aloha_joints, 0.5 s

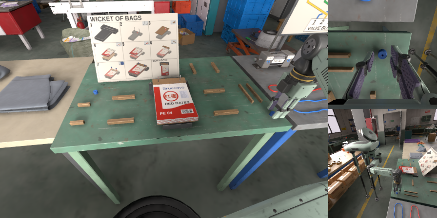R joints 88 99 -81 70 96 -102 -107, 596 -491 30, 0 0 -100, -100 0 0, 35. Torso joints 567. Base. Camera 237 -9 449, 70 -8 -71, -11 -99 0
[1.544, 1.734, -1.411, 1.221, 1.671, -1.778, -1.875, 0.30, 0.567, 0.000, 0.000, 0.000]

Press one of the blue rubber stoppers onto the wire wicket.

[1.549, 1.717, -1.416, 1.235, 1.659, -1.768, -1.868, 0.00, 0.567, 0.000, 0.000, 0.000]
